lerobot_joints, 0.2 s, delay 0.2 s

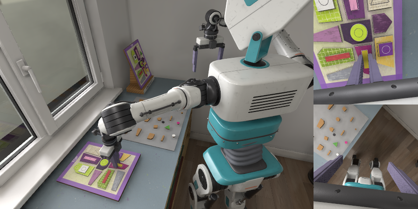R joints 117 6 -85 87 -63 98 -95, 370 40 1151, 0 0 -100, 0 -100 0, 128. L joints 69 118 -113 105 -90 48 45, 132 600 791, 0 0 -100, 87 -50 0, 14. Torso joints 389. Base. Camera -491 485 1590, 80 -14 -59, -21 -98 -4
{"right_j1.pos": 117.4, "right_j2.pos": 5.8, "right_j3.pos": -85.2, "right_j4.pos": 87.3, "right_j5.pos": -62.9, "right_j6.pos": 98.1, "right_j7.pos": -95.3, "right_grip.pos": 100, "left_j1.pos": 69.3, "left_j2.pos": 118.3, "left_j3.pos": -113.3, "left_j4.pos": 104.8, "left_j5.pos": -90.2, "left_j6.pos": 47.5, "left_j7.pos": 44.7, "left_grip.pos": 11, "t1.pos": 389.0, "forward.pos": 0.0, "left.pos": 0.0, "turn_left.pos": 0.0}

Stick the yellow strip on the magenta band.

{"right_j1.pos": 117.4, "right_j2.pos": 5.8, "right_j3.pos": -85.2, "right_j4.pos": 87.3, "right_j5.pos": -62.9, "right_j6.pos": 98.1, "right_j7.pos": -95.3, "right_grip.pos": 100, "left_j1.pos": 69.2, "left_j2.pos": 118.2, "left_j3.pos": -113.4, "left_j4.pos": 104.7, "left_j5.pos": -90.2, "left_j6.pos": 47.4, "left_j7.pos": 44.7, "left_grip.pos": 23, "t1.pos": 389.0, "forward.pos": 0.0, "left.pos": -0.1, "turn_left.pos": 0.0}
